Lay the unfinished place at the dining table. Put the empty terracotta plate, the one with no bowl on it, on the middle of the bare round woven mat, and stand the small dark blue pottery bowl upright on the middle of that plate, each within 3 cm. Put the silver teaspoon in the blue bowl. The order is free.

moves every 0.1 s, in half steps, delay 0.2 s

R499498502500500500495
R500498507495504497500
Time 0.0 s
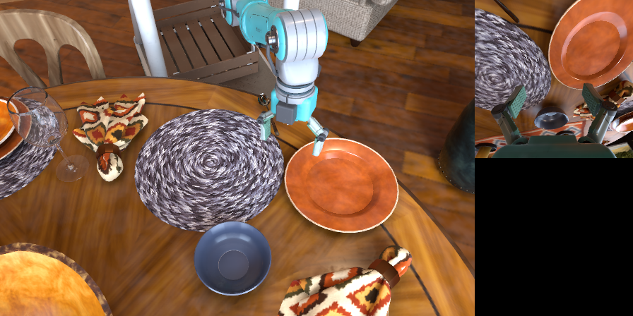C554 R519650365501599486590493457096

R504500516488508493487
R509504524481512489500
R512508528476516486483
R513508533475518483500
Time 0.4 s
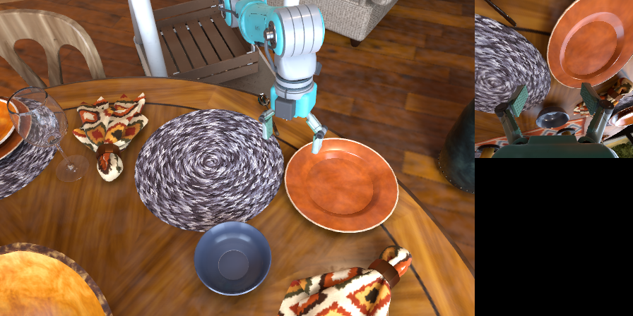C554 R520651367504598480588487454085

R513506533474518481491
R513506533474518481500
R512508532474518481491
R512506532475516479500
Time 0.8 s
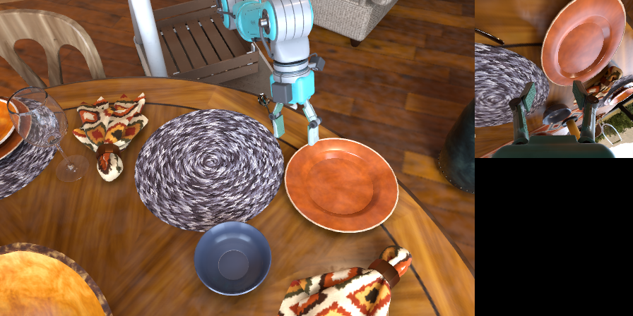C554 R523653374512591461578467447067

R512506532478516478492
R513506533476516477500
R513506533476514477492
R512506532476512477500
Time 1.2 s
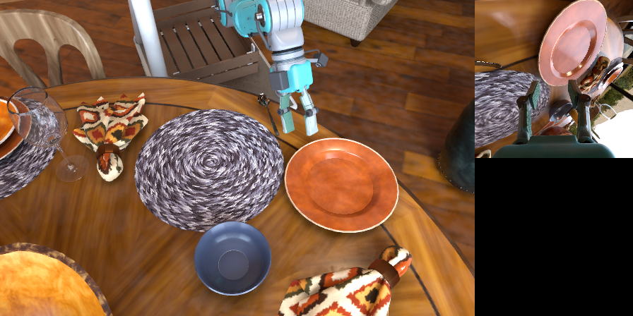C554 R526654380519580443564446445051

R512506532477512475491
R512506532478512474500
R512506532476512473493
R512508532476510473500
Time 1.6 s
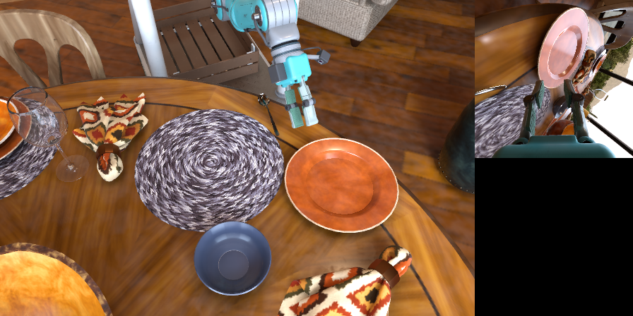C554 R529656387526565428547427451035

R511512529478510474495
R509518524478510474500
R510526519476508473500
R506530513480504475500
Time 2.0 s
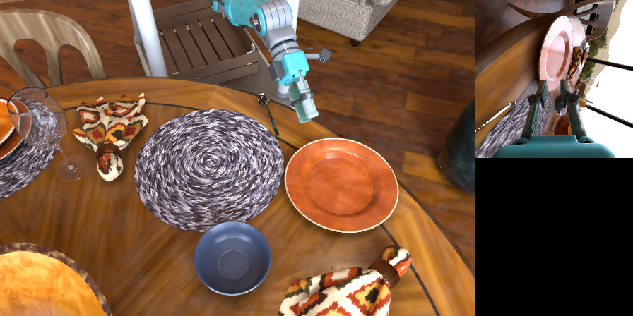C554 R531659393530547417527412461024

R501528505486504480500
R499518502493502489500
R499506502496500495500
R499500502
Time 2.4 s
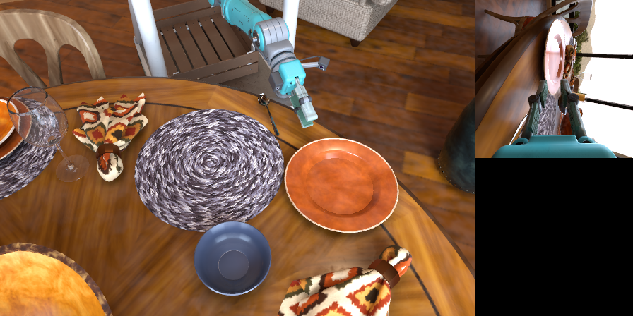C554 R533665395533531411511405471024

hold
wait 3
R500496500
hold
R499496502
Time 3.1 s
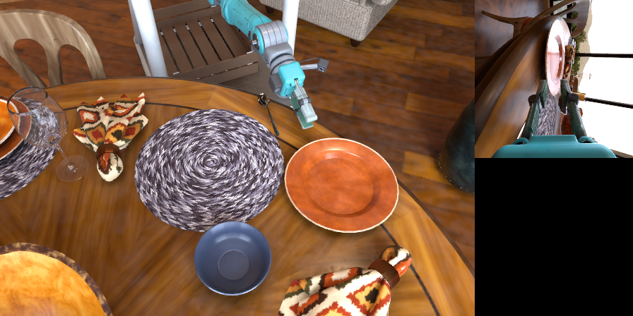C554 R533665396534529411510404473024

hold
hold
R501512494496500500500
R505526487492500498500
R509526475489500496500
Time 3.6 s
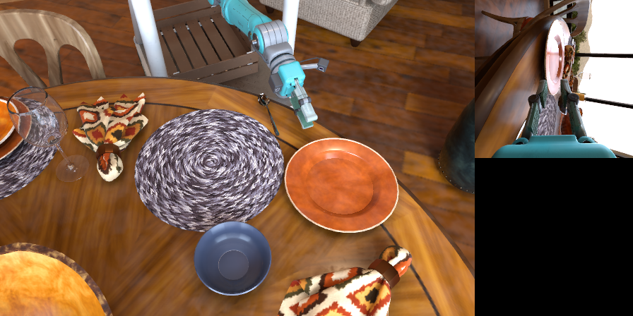C554 R533665395534529411510404473024

R512518468489500496500
R513510466
R512504470498500499500
R512498470
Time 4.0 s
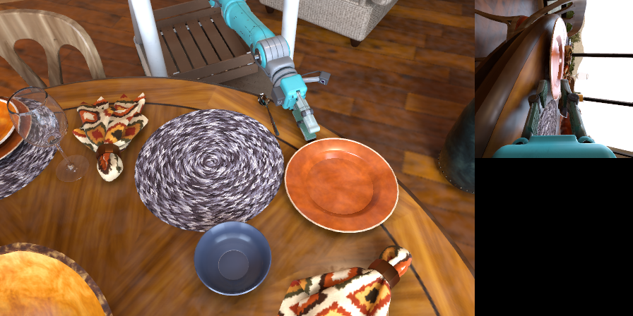C554 R535671390534522409508402480024

R510498471
R509498473
R507498479
R504496489
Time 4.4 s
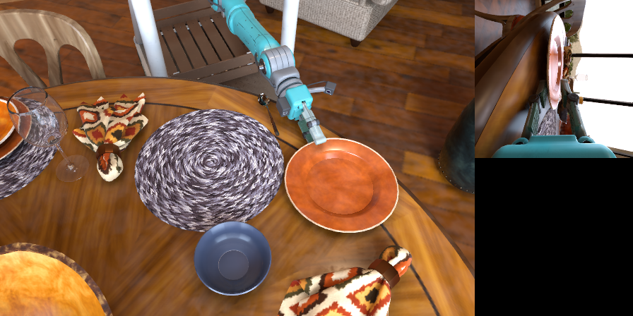C554 R537671383535521408508402481024

hold
hold
R500496500498500499476
hold
hold
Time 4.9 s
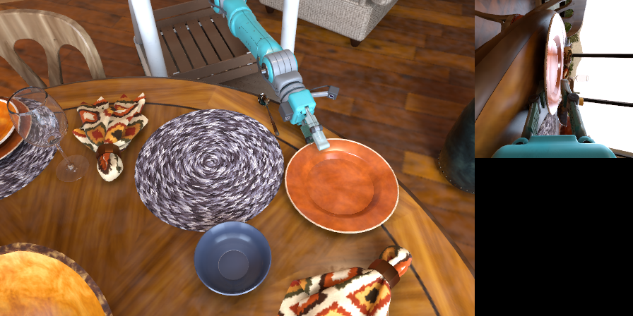C554 R538671380534521409508402480024

R500496500500500500500
hold
hold
R499494502
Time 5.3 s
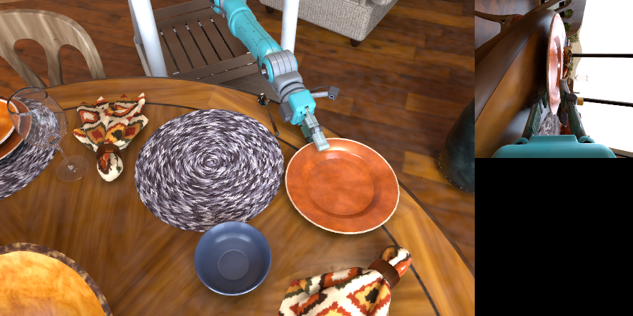C554 R538671380535521409507402480012

hold
hold
hold
hold
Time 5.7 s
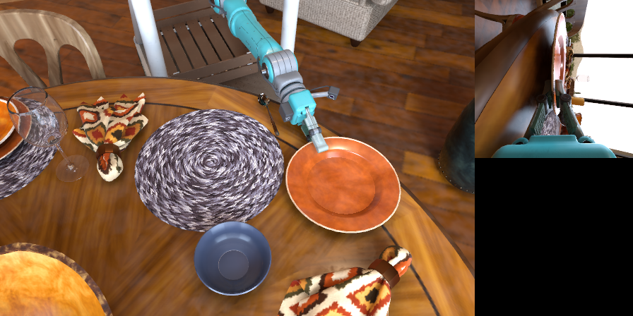C554 R538672380534522409508403479004

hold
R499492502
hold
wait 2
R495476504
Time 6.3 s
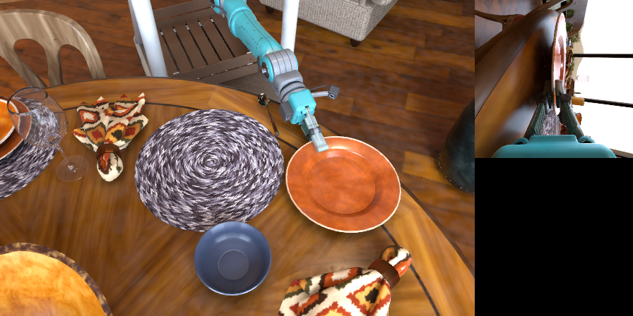C554 R538671380534522409508403479004

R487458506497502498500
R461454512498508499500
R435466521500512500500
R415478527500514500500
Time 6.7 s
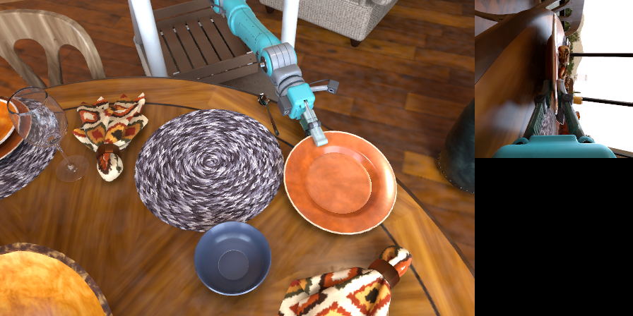C554 R536666381533522408507402479010

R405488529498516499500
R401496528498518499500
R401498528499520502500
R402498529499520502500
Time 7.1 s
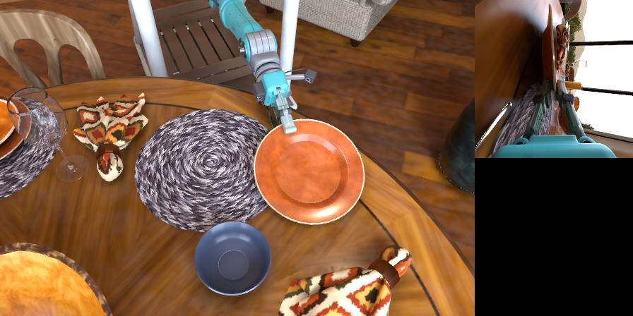C554 R518663386524523406505403478011

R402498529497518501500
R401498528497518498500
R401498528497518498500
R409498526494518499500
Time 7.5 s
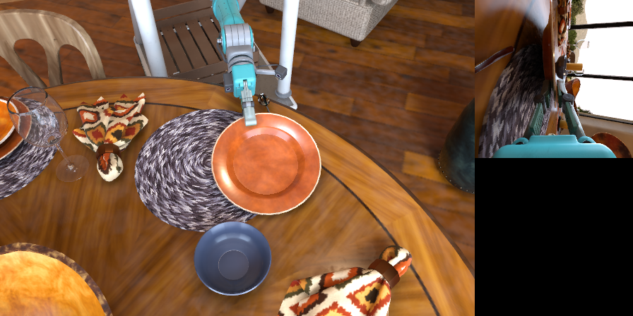C554 R499663392513523404503403477011

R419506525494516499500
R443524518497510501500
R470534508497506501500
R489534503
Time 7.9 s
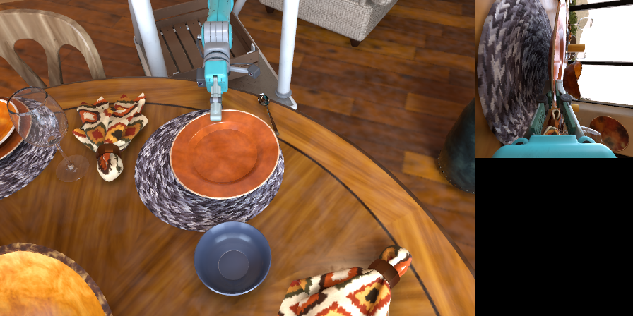C554 R478665398500522403500403478004

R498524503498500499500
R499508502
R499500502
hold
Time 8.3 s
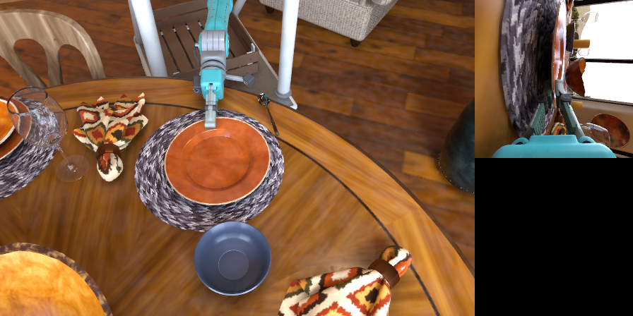C554 R476671399498523403500403477004

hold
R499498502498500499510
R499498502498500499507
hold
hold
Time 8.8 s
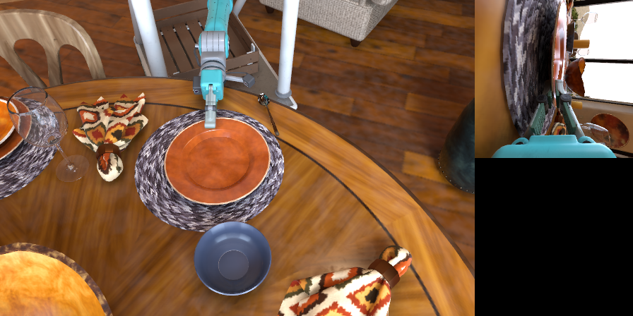C554 R476672399499522402500402478004

hold
hold
hold
hold
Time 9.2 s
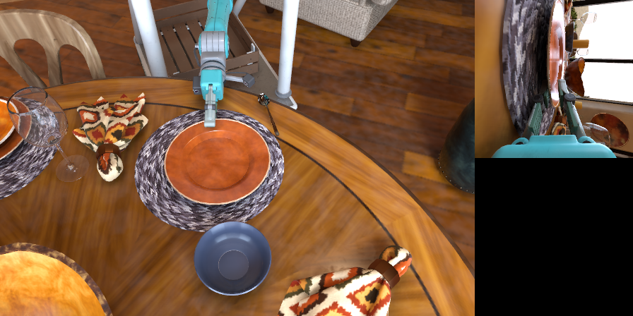C554 R476672399499522402500402478013

hold
hold
R500500500
hold
R499500502
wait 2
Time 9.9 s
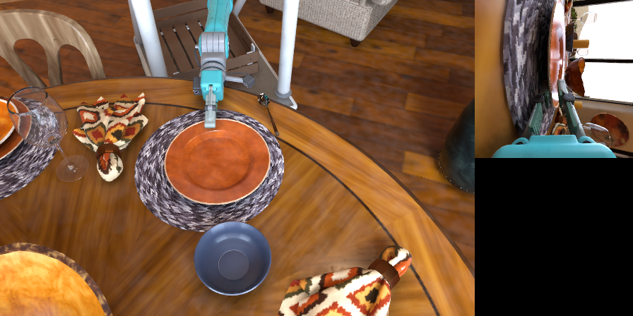C554 R476672398499522402500402478013

R499498522
R500498544
R501488558503500499500
R500474560507500500507
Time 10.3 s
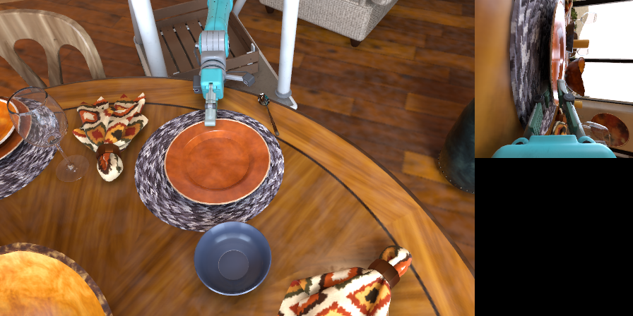C554 R476672401499521402500402479013

R500450537518500501500
R501432505530500501512
R506432473535500499500
R508444449537500500507
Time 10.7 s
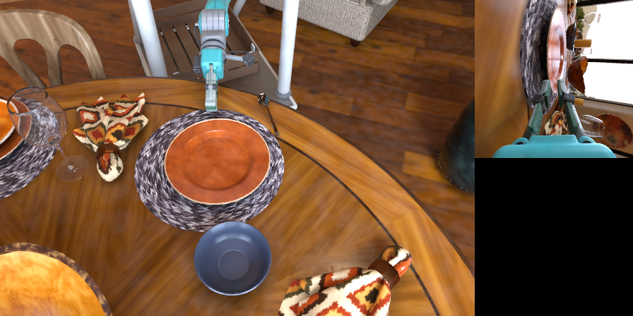C554 R476665411499531405500405469015

R511462424534498501500
R516478408530498501500
R517486402530498501500
R516488399528498500503
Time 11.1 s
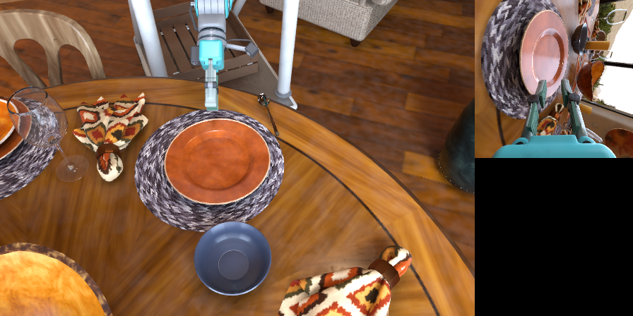C554 R478655398499554416500416446027

R516490399528496500500
R517490402528496500500
R517488402527498502500
R517490402525498501503
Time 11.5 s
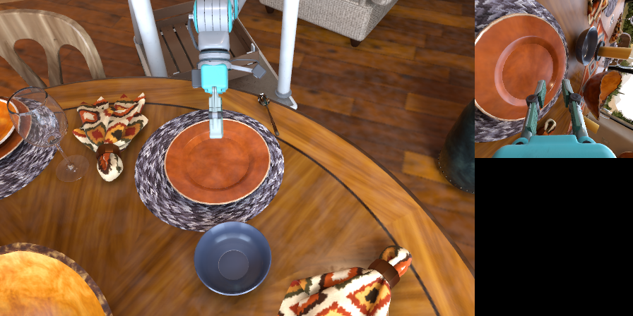C554 R482654375501570429502429430030

R515490401526496499500
R514490402526496499500
R515492409522498501500
R513498420518498501500
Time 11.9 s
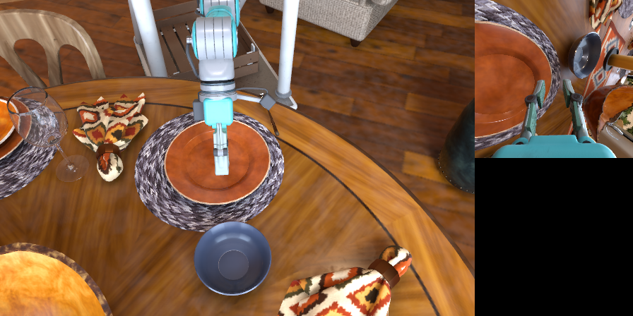C554 R486653353502583445503444417033

R509506443512498500500
R504512465
R502510485500500500500
hold
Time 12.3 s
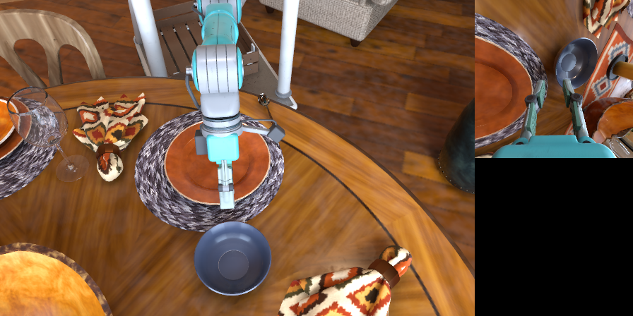C554 R488653338502590455505455411033

hold
hold
R502514492501500498500
R503532483503500499500
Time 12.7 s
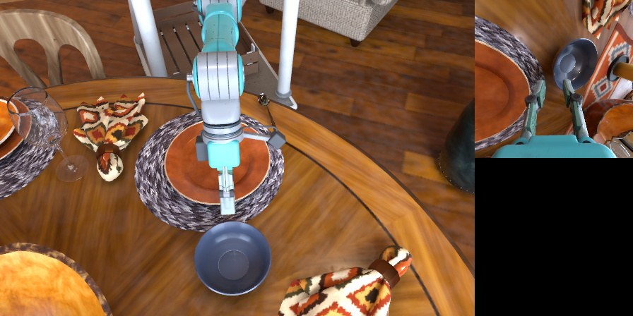C554 R488654336502589455505455411033

R502542480504500500500
R503542483504500500500
R502534485
R502524489
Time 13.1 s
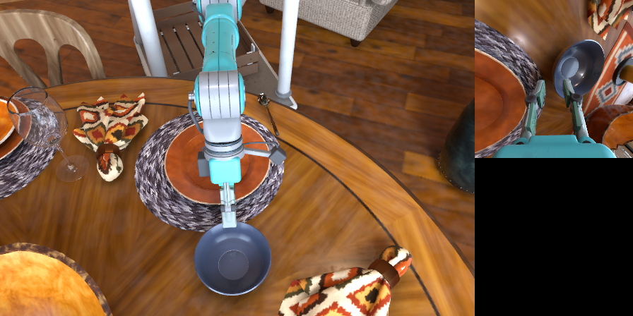C554 R489662333502591458505458409033

R500512496
hold
hold
R499496502500500500467
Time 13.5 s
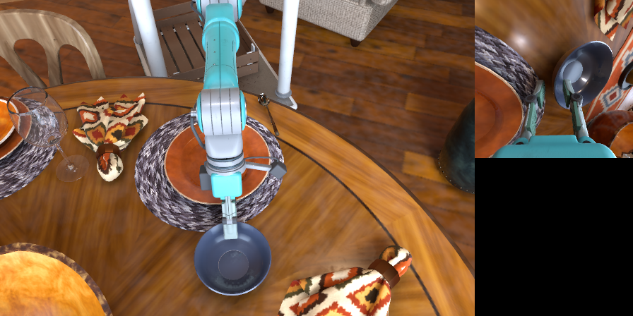C554 R489667330502591459505459409033

hold
hold
hold
hold
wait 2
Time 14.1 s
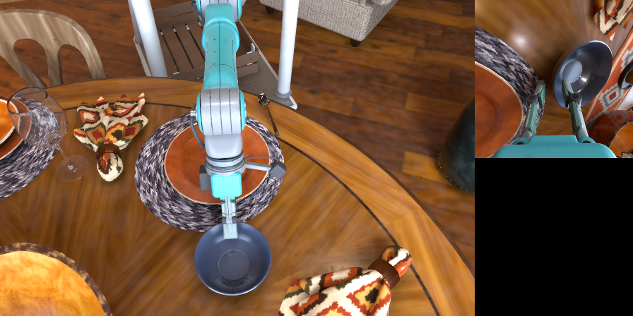C554 R489667330502591459505459409023

hold
hold
hold
hold
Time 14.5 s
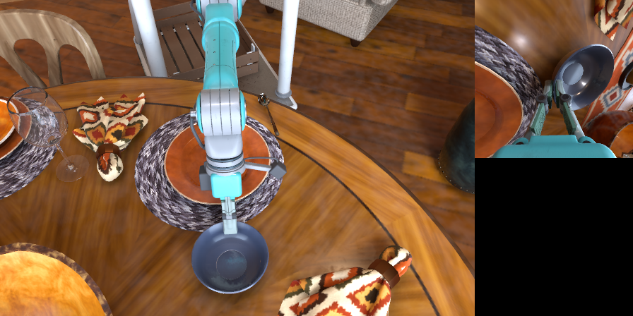C554 R489667330502591459505459409004

hold
R501492503
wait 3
R500474500
R500452504
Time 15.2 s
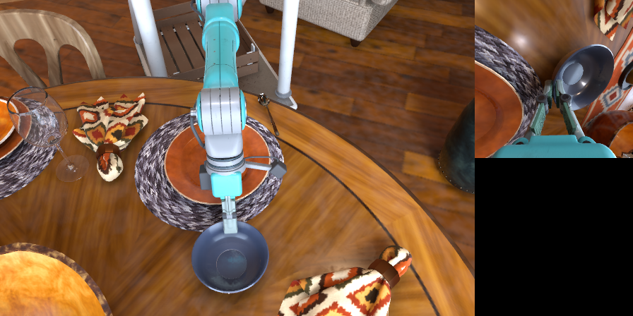C554 R489667330502591459505459409004

R497436521
R493436544
R489456572500502500500
R486484593
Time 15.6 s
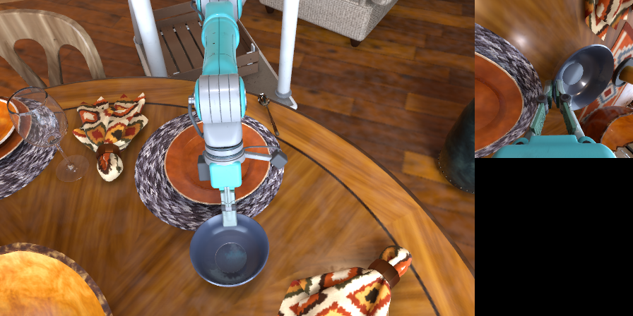C554 R489659332502591459505459409004

R485498602500502500500
R484498604502502501500
R482500605
R483500603502502501500
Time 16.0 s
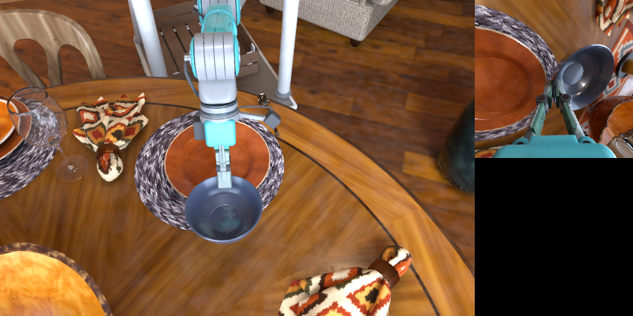C554 R486653350502591458504458409004

R484500604
R484500604503502499500
R486508596
R487518583503502499500
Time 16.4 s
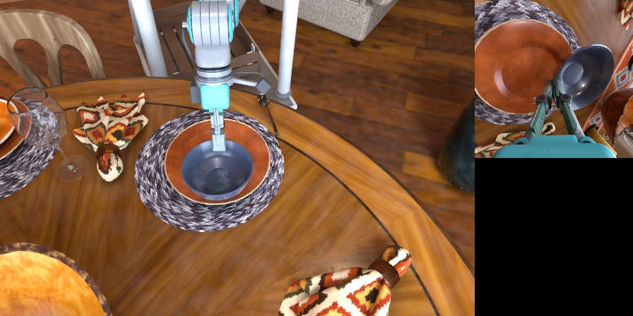C554 R483653372501591459503459409004

R492534555504502500500
R496546528506500501500
R498540511
R500526504
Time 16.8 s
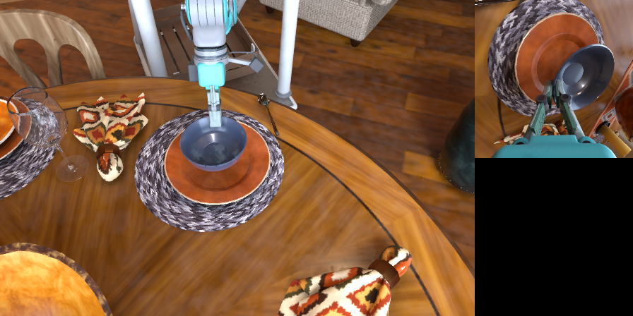C554 R481657389501592461501461408004

R499510502
hold
hold
hold
